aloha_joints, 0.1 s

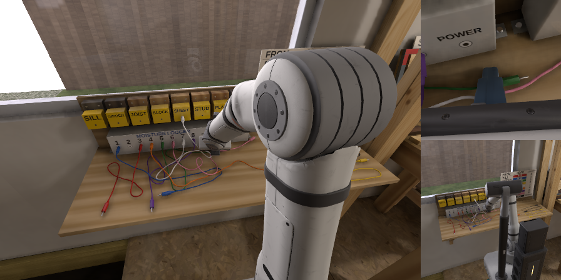R joints -8 9 126 -58 11 69, 584 34 18, 63 -8 -77, -13 -99 0, 0. Torso joints 268. Base. Head -9 38. Camera 9 137 512, 78 -12 -61, -15 -99 0
[-0.136, 0.157, 2.206, -1.007, 0.200, 1.203, 0.00, 0.268, 0.000, 0.000, 0.000, -0.152, 0.660]

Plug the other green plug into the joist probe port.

[-0.129, 0.139, 2.190, -0.601, 0.296, 0.833, 0.00, 0.267, 0.000, 0.000, 0.000, -0.153, 0.660]
